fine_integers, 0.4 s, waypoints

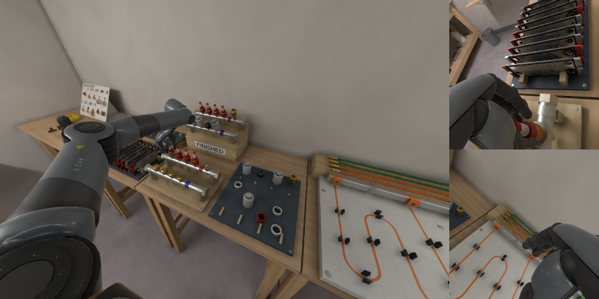R 401 -364 403, -1 0 -100, 100 0 -1, 96, tips 17 -13 122, 29 106 123, 6 107 125, -18 107 121. L 613 530 131, 12 -16 -98, 59 -78 20, 27, tips 17 -25 123, 25 -68 124, 6 -69 125, -13 -40 67. Base. Head 22 36. Camera 131 33 577, 75 30 -58, 37 -93 0
40112,-36433,40327,-22210,-22191,97,9600,1686,-1271,12193,2906,10598,12349,560,10701,12461,-1797,10680,12108,61266,53033,13107,28002,9335,964,2721,1680,-2477,12338,2546,-6827,12436,560,-6867,12467,-1310,-4015,6654,0,0,0,3840,6209

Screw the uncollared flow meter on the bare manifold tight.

40105,-36471,40334,-22229,-22193,-3,9600,1682,-1267,12194,2905,10593,12350,560,10697,12462,-1797,10676,12109,61131,52775,13179,24180,17335,1785,2650,1773,-2455,12305,2538,-6833,12434,560,-6837,12465,-1312,-4015,6665,-3,0,0,3837,6215
